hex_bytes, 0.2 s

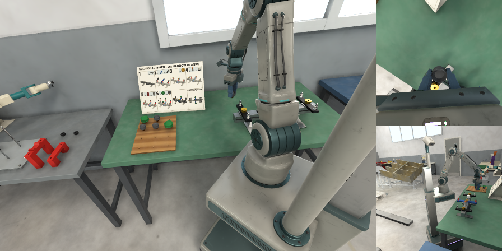R 190 477 829, -1 100 1, 64 0 77, 34. Base. Camera 1451, -6 63 77, 100 9 0

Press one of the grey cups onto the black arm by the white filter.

7248998267FF7FB7E8C6F800800800
